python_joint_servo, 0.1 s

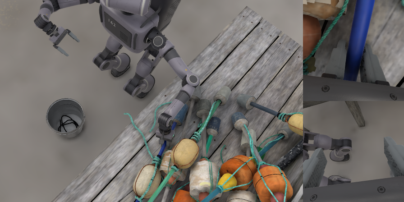R joints 78 36 -50 91 -59 90 -33, 426 -90 948, -24 74 -63, 97 15 -19, 94. L joints 58 80 -52 78 -118 81 10, 439 665 782, 21 38 -90, 28 -90 -32, 26. Torso joints 189. Camera 950 760 2450, -36 -18 -91, -66 74 11
right.servo_j([1.360, 0.629, -0.877, 1.586, -1.029, 1.574, -0.568])
right.gripper.move(0.094)
left.servo_j([1.013, 1.403, -0.902, 1.355, -2.061, 1.420, 0.178])
left.gripper.move(0.026)
torso.move(0.189)

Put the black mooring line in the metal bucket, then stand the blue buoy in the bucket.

left.servo_j([1.013, 1.402, -0.902, 1.356, -2.061, 1.421, 0.180])
left.gripper.move(0.000)
